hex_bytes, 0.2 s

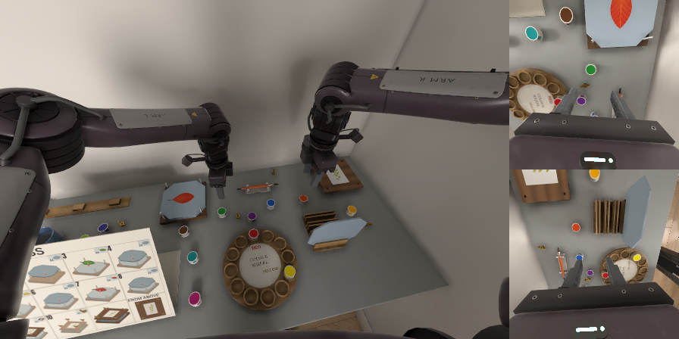R 169 447 382, -1 100 0, 22 0 -98, 44. L -117 545 415, -1 100 0, -4 0 100, 63. Base. Camera 710, 0 74 68, 100 0 0

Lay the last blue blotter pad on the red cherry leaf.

7FD7F78048008008009A380780B8027FF7EB8086C869D64F764
